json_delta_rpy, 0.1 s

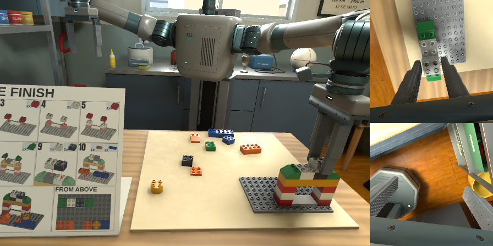R 484 -359 271, 0 0 -100, 0 -100 0, 128. L 657 529 128, 0 0 -100, -87 -49 0, 39. Base. Camera 1198 438 399, -83 -39 -39, -44 90 5

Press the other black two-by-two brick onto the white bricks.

{"left": {"position": {"x": -0.1, "y": -0.1, "z": 4.8}, "grip": 0.36}}
